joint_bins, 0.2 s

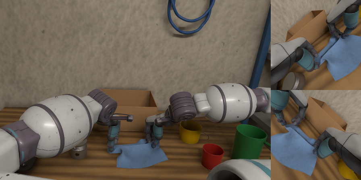R joints 128 12 -95 106 -124 75 -103, 668 236 909, 1 0 -100, 92 40 1, 0, tips 23 52 151, 30 72 154, 6 70 153. L joints -26 95 59 122 73 -55 32, 647 408 921, 0 -1 -100, -98 18 0, 24, tips 21 -36 153, 30 -80 155, 6 -80 154. Torso joints 329. Camera -117 417 1447, 93 -11 -35, -9 -99 7

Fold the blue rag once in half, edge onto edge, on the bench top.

128 128 128 128 128 128 128 0 128 128 128 128 128 128 128 128 128 127 131 129 130 126 128 133 78 128 134 128 128 122 128 128 122 128 128
